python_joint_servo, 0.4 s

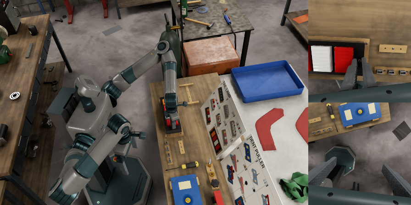R joints 148 48 -101 100 -44 115 -122, 417 -299 446, 0 0 -100, 0 -100 0, 128. L joints 122 37 -120 124 107 -69 110, 489 174 87, 0 0 -100, 55 -84 0, 13. Torso joints 627. Base. Camera 805 -856 1541, -25 62 -75, 96 26 -11
right.servo_j([2.589, 0.842, -1.758, 1.740, -0.776, 2.008, -2.125])
right.gripper.move(0.128)
left.servo_j([2.133, 0.648, -2.098, 2.161, 1.864, -1.205, 1.921])
left.gripper.move(0.013)
torso.move(0.627)
base.move(0.000, 0.000, 0.000)

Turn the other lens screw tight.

right.servo_j([2.588, 0.842, -1.758, 1.741, -0.777, 2.007, -2.125])
left.servo_j([2.190, 0.612, -2.206, 2.172, 1.868, -1.105, 2.762])
